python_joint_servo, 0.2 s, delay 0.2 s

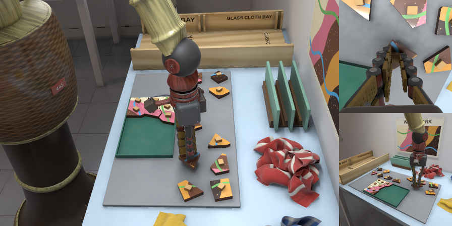R joints 4 42 32 78 0 27 -42, 643 -38 63, 0 0 -100, 63 -78 0, 13. Torso joints 372. Camera 970 -654 768, -40 66 -64, 89 45 -9
arm.servo_j([0.062, 0.735, 0.562, 1.357, -0.007, 0.479, -0.733])
arm.gripper.move(0.013)
torso.move(0.372)

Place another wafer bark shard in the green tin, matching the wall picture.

arm.servo_j([0.025, 0.577, 0.638, 1.538, -0.010, 0.377, -0.810])
arm.gripper.move(0.011)
